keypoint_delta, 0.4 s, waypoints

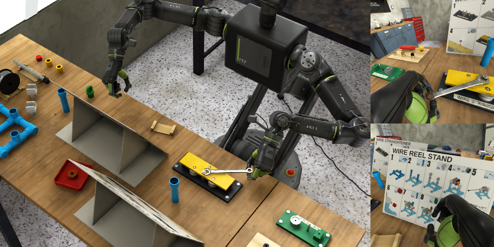R -257 1351 1411, 39 86 -34, -63 -1 -78, 8, tips 18 31 107, 18 63 108, 7 44 74, -10 40 66, -22 39 59. L 195 1458 1111, -51 86 -4, 0 4 100, 5, tips 18 -33 106, 19 -61 108, 6 -46 62, -11 -43 55, -22 -42 50. Base. Camera 1497, -1 73 68, 100 2 0

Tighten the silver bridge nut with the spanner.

R500500500497500497503500504t499501499i501499500m500500500l500499499 L494500499500500495500501506t500494497i502510495m500500500r500500500l500500500 B500500500
